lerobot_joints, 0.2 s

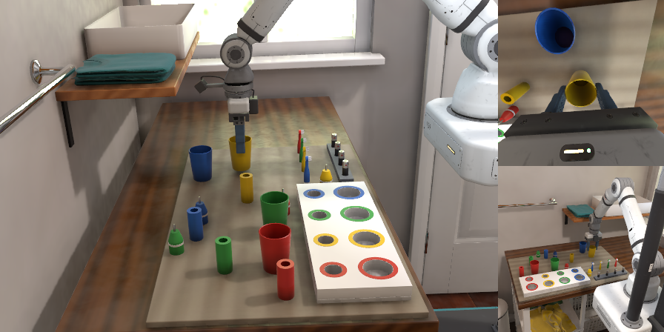R joints 3 44 97 0 39 -2, 629 -30 89, 0 -1 -100, -1 -100 1, 55. Torso joints 564. Base. Camera 606 1225 570, 0 -92 -40, -100 1 -4
{"j1.pos": 2.9, "j2.pos": 44.0, "j3.pos": 96.9, "j4.pos": -0.5, "j5.pos": 38.8, "j6.pos": -2.1, "grip.pos": 50, "t1.pos": 564.0, "forward.pos": 0.0, "left.pos": 0.0, "turn_left.pos": 0.0}

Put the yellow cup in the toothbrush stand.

{"j1.pos": -0.1, "j2.pos": 39.7, "j3.pos": 100.6, "j4.pos": -0.5, "j5.pos": 39.4, "j6.pos": 0.9, "grip.pos": 47, "t1.pos": 564.0, "forward.pos": 0.0, "left.pos": 0.0, "turn_left.pos": 0.0}
